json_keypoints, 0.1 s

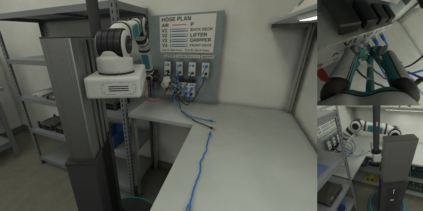R 389 619 143, 88 12 -46, -3 -95 -30, 10, tips 0 -13 147, 12 -4 147, 8 10 146, -8 11 147, -13 -4 146. Base. Camera 224 -713 530, 1 93 -37, 100 -2 -2
{"arm": {"points": [284.1, 604.5, 198.5, 389.7, 633.5, 147.1, 389.0, 604.9, 138.2], "thumb": [0.0, -13.0, 146.8], "index": [12.1, -3.9, 146.5], "middle": [7.7, 9.9, 146.3], "ring": [-7.6, 11.1, 146.8], "little": [-12.7, -3.8, 146.3]}, "base": [0.0, 0.0, 0.000]}

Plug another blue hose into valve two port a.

{"arm": {"points": [285.5, 605.6, 198.2, 391.1, 633.8, 146.7, 390.4, 606.9, 138.3], "thumb": [0.0, -13.3, 146.2], "index": [12.0, -3.6, 146.5], "middle": [-2.7, 17.5, 145.4], "ring": [5.4, -1.9, 135.8], "little": [-12.6, -3.8, 146.2]}, "base": [0.1, 0.0, 0.000]}
